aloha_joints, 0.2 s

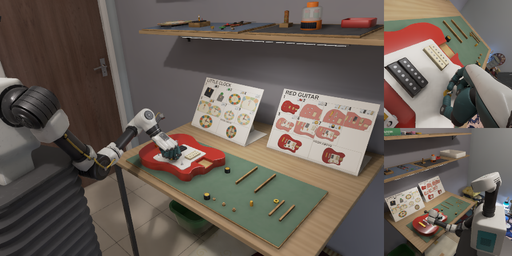R joints 26 -3 79 -40 -103 86, 495 -294 834, 0 0 -100, -6 -100 0, 5, tips 18 33 106, 18 60 108, 7 45 63, -10 43 56, -22 42 51. Torso joints 348. Base. Camera -480 -915 1504, 81 42 -41, 43 -90 -8
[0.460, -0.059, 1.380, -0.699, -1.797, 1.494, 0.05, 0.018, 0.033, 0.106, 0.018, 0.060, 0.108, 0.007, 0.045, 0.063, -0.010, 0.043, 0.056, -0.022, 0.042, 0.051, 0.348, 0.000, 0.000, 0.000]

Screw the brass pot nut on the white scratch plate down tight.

[0.477, -0.059, 1.349, -0.703, -1.819, 1.542, 0.08, 0.019, 0.030, 0.106, 0.018, 0.062, 0.108, 0.007, 0.045, 0.062, -0.010, 0.042, 0.056, -0.021, 0.041, 0.052, 0.348, 0.000, 0.000, 0.000]
